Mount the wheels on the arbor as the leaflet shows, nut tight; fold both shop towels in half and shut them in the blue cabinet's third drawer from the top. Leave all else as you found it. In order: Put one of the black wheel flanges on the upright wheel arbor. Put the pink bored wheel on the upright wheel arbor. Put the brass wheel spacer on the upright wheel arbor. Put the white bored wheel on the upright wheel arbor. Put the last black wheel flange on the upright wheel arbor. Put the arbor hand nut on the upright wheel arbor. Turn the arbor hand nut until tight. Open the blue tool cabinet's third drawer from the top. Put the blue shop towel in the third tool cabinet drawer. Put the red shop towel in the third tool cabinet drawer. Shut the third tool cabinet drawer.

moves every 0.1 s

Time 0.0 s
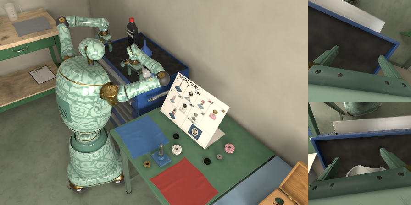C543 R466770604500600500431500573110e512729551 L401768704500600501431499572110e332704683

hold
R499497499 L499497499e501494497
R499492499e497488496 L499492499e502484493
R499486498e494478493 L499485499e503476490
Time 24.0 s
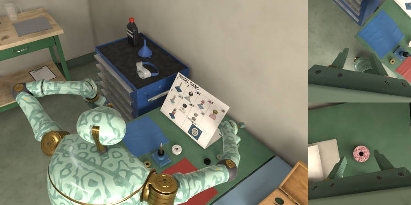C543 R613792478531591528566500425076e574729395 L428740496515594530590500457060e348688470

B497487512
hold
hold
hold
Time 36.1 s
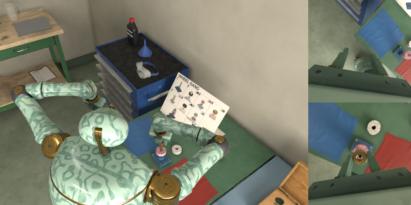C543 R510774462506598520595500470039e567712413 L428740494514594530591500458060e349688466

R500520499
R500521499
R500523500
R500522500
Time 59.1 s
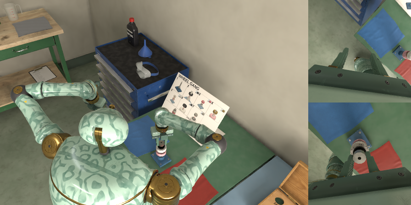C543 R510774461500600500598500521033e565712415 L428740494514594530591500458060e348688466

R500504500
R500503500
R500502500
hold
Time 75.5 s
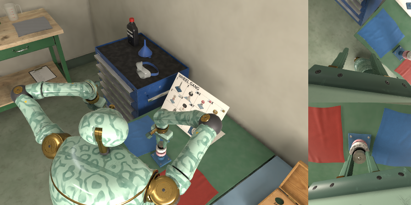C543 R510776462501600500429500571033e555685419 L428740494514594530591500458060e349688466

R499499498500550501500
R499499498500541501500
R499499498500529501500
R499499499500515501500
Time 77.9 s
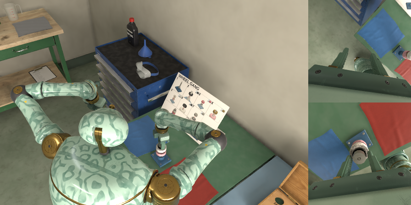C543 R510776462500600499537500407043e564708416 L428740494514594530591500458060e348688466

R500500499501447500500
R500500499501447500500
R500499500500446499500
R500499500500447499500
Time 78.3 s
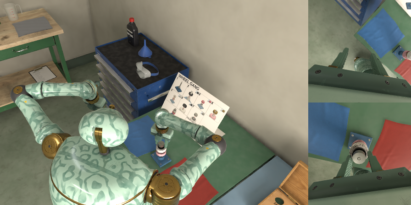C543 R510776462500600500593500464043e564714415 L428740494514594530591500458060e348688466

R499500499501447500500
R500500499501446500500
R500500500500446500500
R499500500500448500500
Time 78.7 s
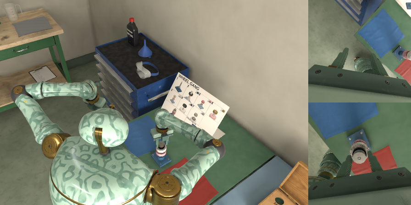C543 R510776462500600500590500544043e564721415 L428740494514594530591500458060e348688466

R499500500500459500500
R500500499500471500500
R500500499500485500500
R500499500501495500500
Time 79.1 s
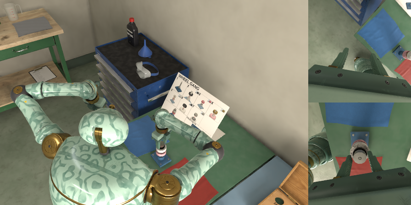C543 R510776461500600500567500574043e564724414 L428740494514594530591500458060e348688466

hold
hold
R500500499499515500481
R500500499499530500500
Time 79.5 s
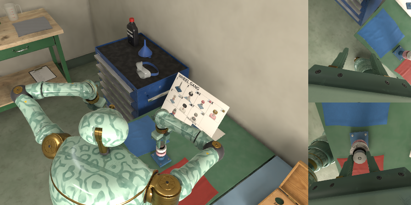C543 R510776462500600500578500563033e564723414 L428740494514594530591500458060e349688466

R500499500500541500500
R499499499500549500500
R500499500500552500500
R500499500500552500500
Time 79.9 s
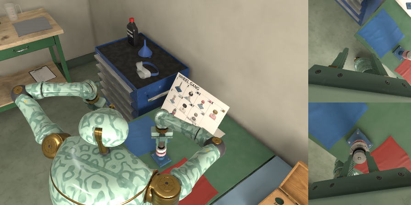C543 R510776461500600500600500504033e564718415 L428740494514594530591500458060e349688466

R500499500500552500500
R500499500500553501500
R500499500500553501500
R501499500500552501500
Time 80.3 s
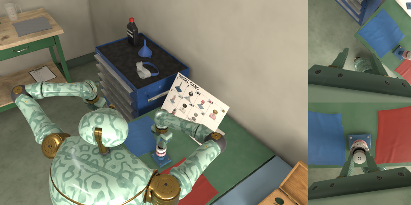C543 R510776462500600500564500423033e564711416 L428740494514594530591500458060e348688466

R501499500500552501500
R501499499500552500500
R501499499500553500500
R501499499500553500500
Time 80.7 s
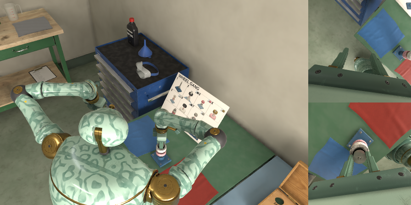C543 R510776462500600500488500401033e563705417 L428740495514594530591500458060e348688466

R501499499500552500500
R501499499500552500500
R501499498500552500500
R501499498500553501500
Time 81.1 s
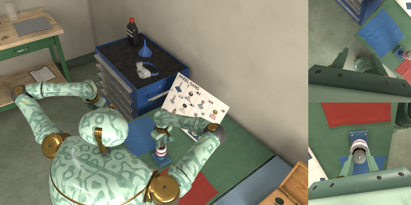C543 R510777462500600500420500440033e561698417 L428740495514594530591500458060e349688466

R501499498500553501500
R501500498500552500500
R500500498499552500500
R500500498499553501500
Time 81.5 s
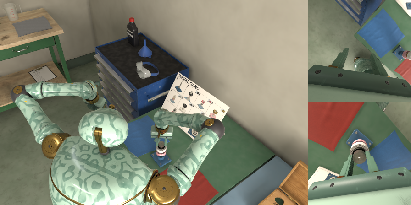C543 R510777462500600500400500507033e559692418 L428740494514594530591500458060e349688466

R500500498500552501500
R500500498500552501500
R500500498500552501500
R499500498500551501500e488481501
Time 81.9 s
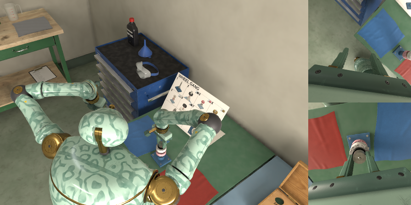C543 R511777462501600500444500583033e555684419 L428740494514594530591500458060e349688466

R499500498500541501500
R499500498500529501500
R499500499500515501500
hold
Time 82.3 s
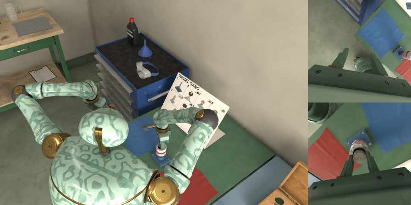C543 R511777462500600500478500598033e551680419 L428740494514594530591500458060e349688466

hold
R499500499500492500510
R499500499500481500500
R500499499500466500500
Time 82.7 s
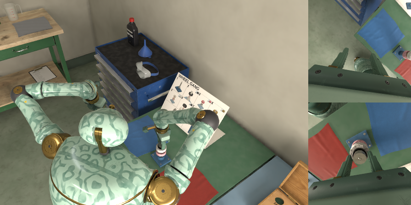C543 R510777462501600500458501591043e552681419 L428740494514594530591500458060e348688466

R500499499500453500500
R500500500500447500500
R500500500500447500500
R500500500500447500500
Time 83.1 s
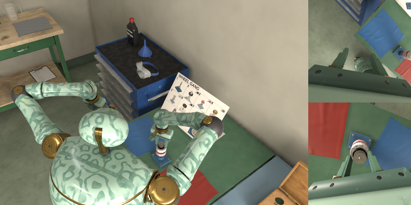C543 R510777462500600500406500533043e557689418 L428740494514594530591500458060e348688466

R500500499500446500500
R500499499500447500500
R500499499500447499500
R500500500500447499500
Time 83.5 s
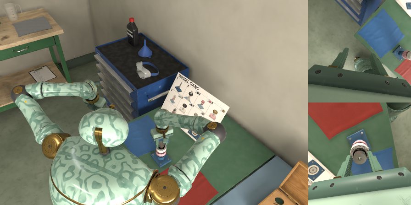C543 R510776461500600500412500453043e561696417 L428740494514594530591500458060e348688466

R499500500500446500500
R500500500500446500500
R500500499501447500500e504513498
R500500499501447500500
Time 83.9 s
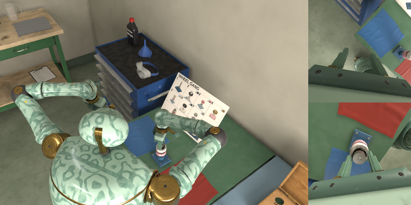C543 R510777461500600500475500403043e563703416 L428740494514594530591500458060e348688466

R500500499500447499500
R500500500500446499500
R500500500500446500500
R500500499500447500500
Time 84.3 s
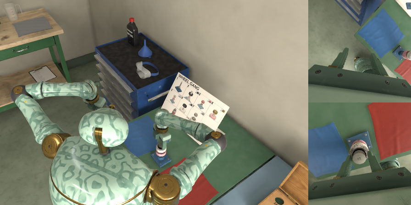C543 R510777461500600499555500416043e564709416 L428740494514594530591500458060e348688466

R500500499501447500500
R500499500501446500500
R500499500501446499500
R500500499501447499500
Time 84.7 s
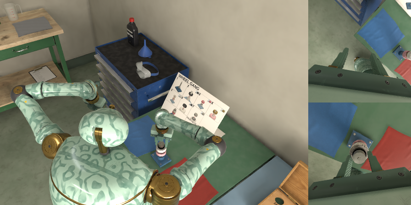C543 R510776462500600500599500484043e565716415 L428740494514594530591500458060e348688466

R499500499500447500500
R499500500500447500500
R500500500500448500500
R500500499500458500500
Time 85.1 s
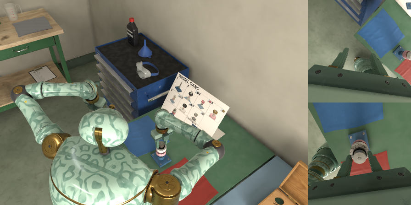C543 R510777462500600500585500553043e564722415 L428740494514594530591500458060e348688466

R500500499500471500500
R500500500500485500500
hold
hold
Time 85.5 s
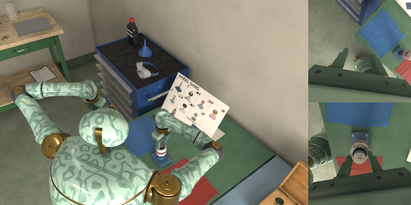C543 R510777462500600499567500574043e564724414 L428740494514594530591500458060e348688466

R500499499501500500500
hold
hold
R500500500499514500481
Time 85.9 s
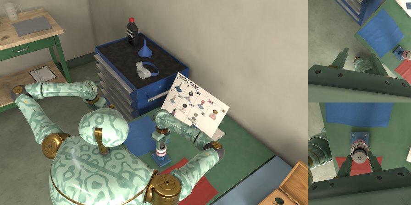C543 R510776461500600500567500574043e564724414 L428740494514594530591500458060e348688466

R500500500499529500500
R499499500500541500500
R499499500500549500500
R500499500500552500500
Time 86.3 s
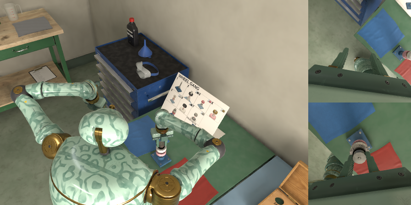C543 R510777461500600500597500524032e564719415 L428740494514594531591500458060e349688466

R500499500500553500500
R500499500500552500500
R500499500500552500500
R500499500500553500500
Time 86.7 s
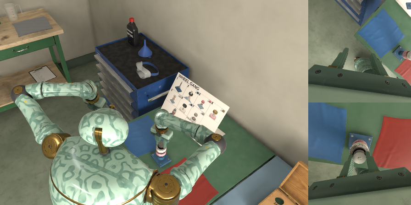C543 R510777461500600500578500438032e564713416 L428740494514594530591500458060e348688466

R501499500500553501500
R501499500500553501500
R501499499500552500500
R501499499500552500500
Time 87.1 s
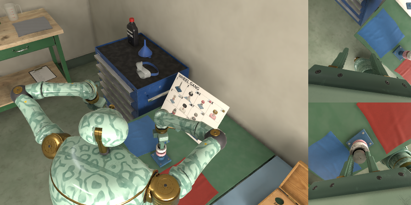C543 R510777462500600500509500400032e564707416 L428740495514594530591500458060e348688466

R501499499500553500500
R501499499500553500500
R501499499500552500500
R501499498500552500500
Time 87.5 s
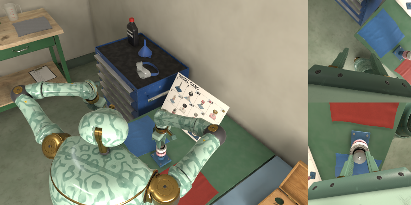C543 R510777462500600500434500425032e562700417 L428740495514594530591500458060e349688466

R501500498500552501500
R501500498500552501500
R501500498500553500500
R501500498499553500500
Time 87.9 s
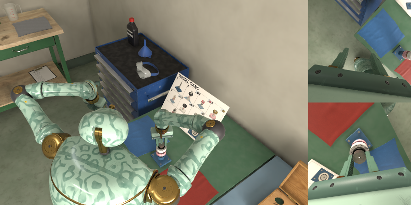C543 R510777462500600501401500487032e560694418 L428740494514594530591500458060e349688466

R500500498499552500500
R500500498499552500500
R500500498500553501500
R500500498500553501500
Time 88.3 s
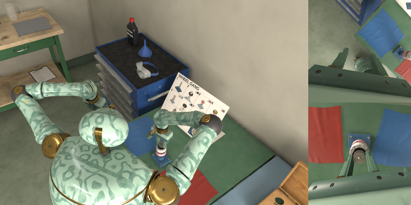C543 R510777462500600500422500563032e556686419 L428740494514594530591500458060e349688466

R500500498500551501500
R500500498500541500500
R500500500500484500500
hold
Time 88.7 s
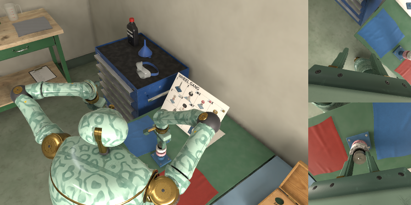C543 R510777462500600500441500581032e554683419 L428740494514594530591500458060e349688466

hold
hold
hold
R501499500501512500500
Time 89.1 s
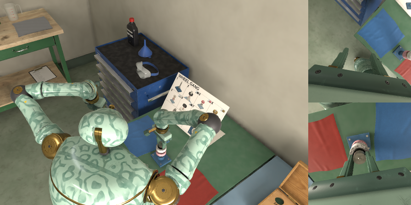C543 R510777462500600500442500582032e554685419 L428740494514594531591500458060e348688466

R501500500501526500500
R501500500501532500500
R500499500501534501490
R500499500501532501490
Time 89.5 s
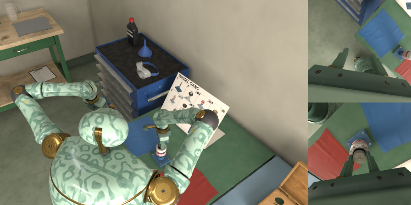C543 R511777462500600500485500599033e551680419 L428740494514594530591500458060e349688466

R500499500501527501490
R499499500501516500500
hold
hold
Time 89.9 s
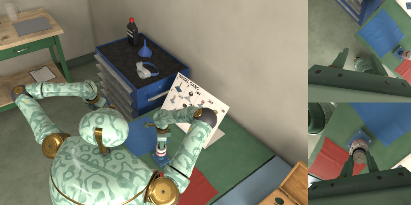C543 R511777462501600500503500600032e549678420 L428740494514594530591500458060e349688466

hold
hold
R499499500501502501518 L502501499500500500496
R499497500 L504503498
R499484500500501500500 L503502498501501500500
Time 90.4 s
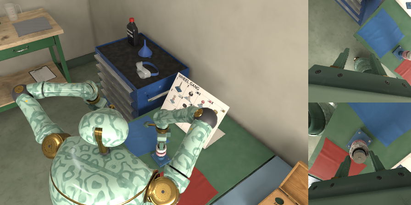C543 R510776462500600500505500600050e549678419 L429741494514594531591500458056e349687467

R500472499500498500490
R504471495500486500500
R509476491500473500500
R511487490500465500500
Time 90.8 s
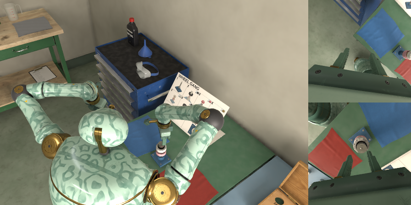C543 R513764459500600501476499597040e554673413 L429741494515594531590500457056e349688467

R512496490500463500500
R511499490499463499500
R511499489500462499500
R511499489500462500500
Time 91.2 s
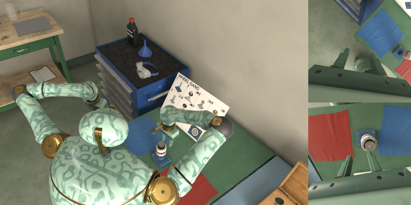C543 R518764455500600501426499567040e563678408 L429741494515594531590500457056e349688467

R512499489500462500500
R511499489500462499500
R511499490500462499500
R511499490500462499500
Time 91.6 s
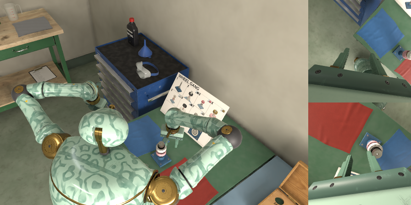C543 R523763450500600501401499515040e570684402 L429741494515594531590500457056e349688467

R511499489500462499500
R511499489499463500500
R511499489499462500500
R511499490500462499500
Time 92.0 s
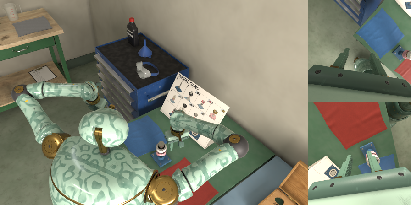C543 R527763446499600500407499464040e576690396 L429741494515594531590500457056e349688467

R511499489501462499500
R510499490500463500500
R510499490500465500500
R508499492500472499500
